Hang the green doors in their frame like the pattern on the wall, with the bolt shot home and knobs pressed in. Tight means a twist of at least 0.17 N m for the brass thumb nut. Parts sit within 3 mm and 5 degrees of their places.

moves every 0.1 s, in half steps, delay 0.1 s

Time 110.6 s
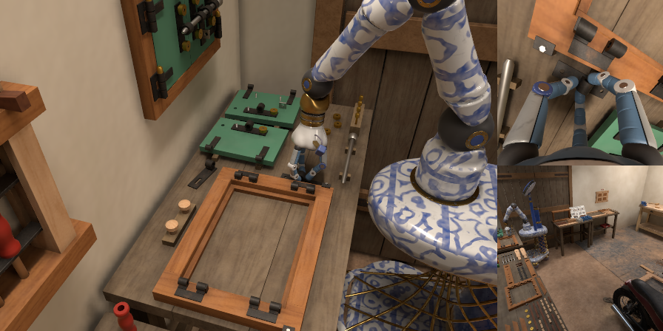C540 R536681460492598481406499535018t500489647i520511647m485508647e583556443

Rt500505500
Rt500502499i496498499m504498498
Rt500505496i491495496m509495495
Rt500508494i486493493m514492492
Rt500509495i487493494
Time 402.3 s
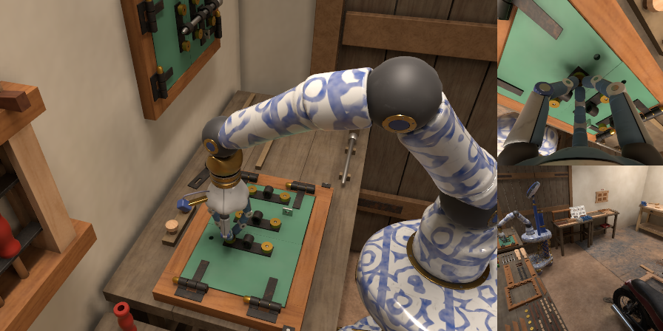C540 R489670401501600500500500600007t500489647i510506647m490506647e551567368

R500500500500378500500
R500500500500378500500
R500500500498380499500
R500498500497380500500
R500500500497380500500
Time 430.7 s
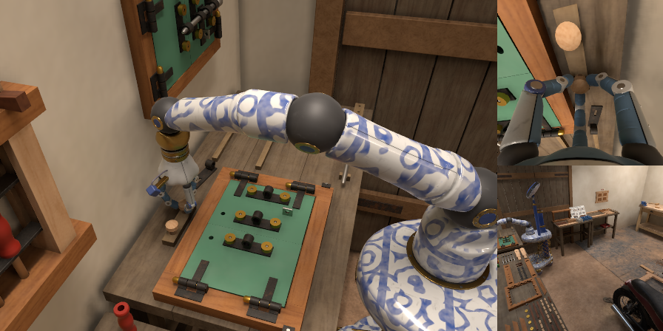C540 R460676429500600500447500585023t500480646i517509646m483510646e527592388

R503466500
R513454498
R529452494
R561468487498500499500
R585488481
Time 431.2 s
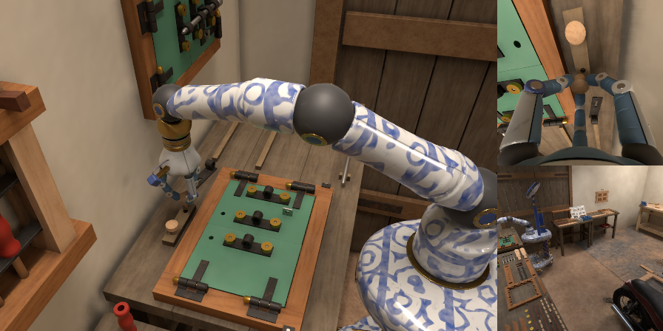C540 R465666428500600500447500585023t500480646i517509646m483510646e533583385

R588498481e549442465
R575500483500500497500
R550506488
R528510495
R511508499
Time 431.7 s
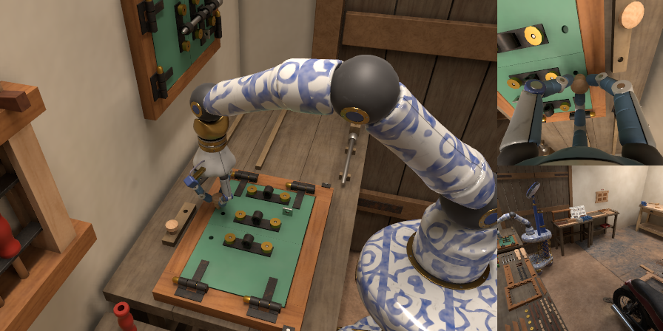C540 R482666424500600499447501585023t500480646i517509646m483510646e542572379

hold
R501500498
hold
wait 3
R500506500497500500500
R499512502496500502500
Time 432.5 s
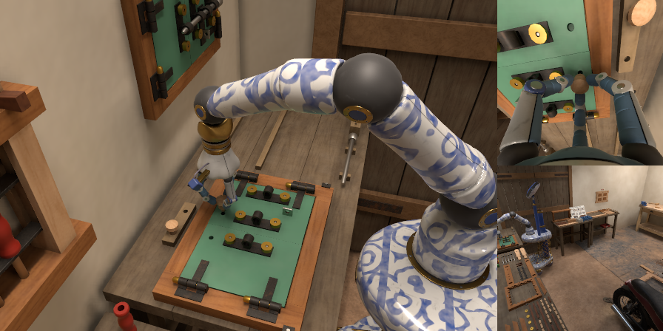C540 R484667423501600499447501585023t500480646i517509646m483510646e543572379

R499516502
R500516500
R500516500
R500514500
R500508500
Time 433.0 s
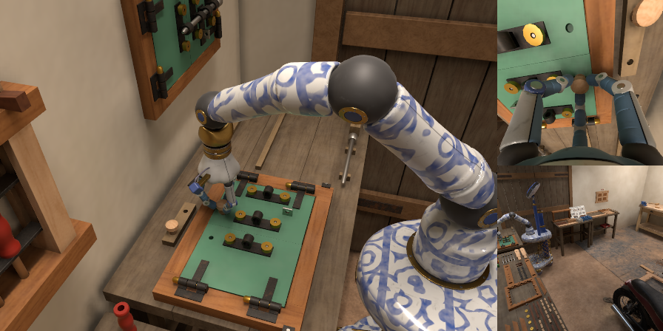C540 R484671424501600498447502585023t500480646i517509646m483510646e541573380

hold
R500500500
hold
Rt500509496i489494495m510494495
Rt500503499i496498499m504498499
Rt500499500i501500500m499500500
Rt500499500i501500500m499501500
Rt500498500i501501500m499501500
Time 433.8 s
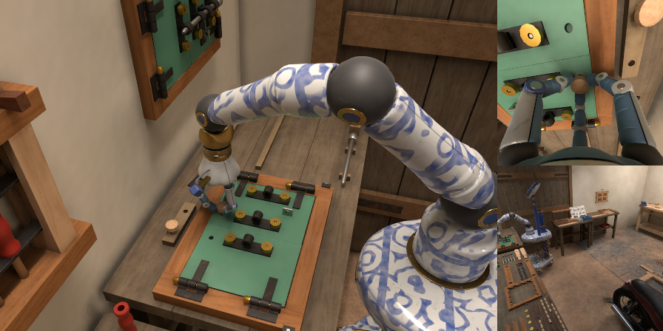C540 R484672423500600498447502585025t500479646i517510647m482510646e541574380

Rt500498500i502501500m498501500
Rt500497500m498501500
Rt500499500i502501500
Rt500499500i502502500
Rm499501500
Rt500499500
R501490498
R501482498503500500500
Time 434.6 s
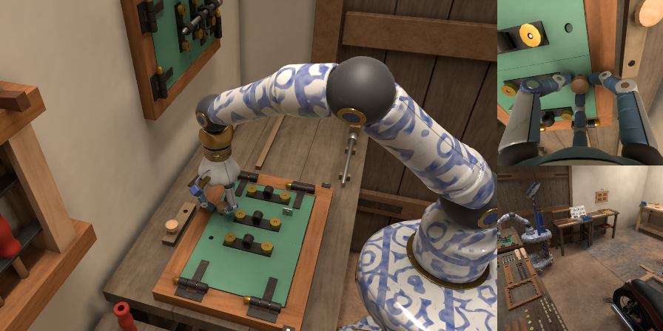C540 R484672423500600498447502585033t500475647i521512647m479512646e541574380

R501476498
R501476498503500500500
R502484501
hold
hold
